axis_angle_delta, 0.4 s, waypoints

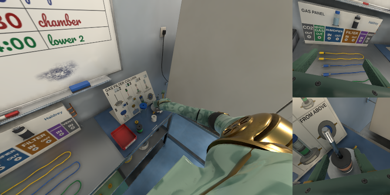R 546 -494 91, 70 -36 -62, -46 -89 0, 60. L 360 409 211, 94 -12 -32, -12 -99 0, 110. Base. Head -37 40. Camera 117 -51 657, 61 -46 -64, -60 -80 0

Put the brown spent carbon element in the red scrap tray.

right position: 0.5 -0.2 -0.5; rotation: -0.48 -0.35 0.80 0.1
left position: 0.0 0.0 0.0; rotation: -0.07 -0.95 -0.30 0.1
base: 0.0 0.0 0.0
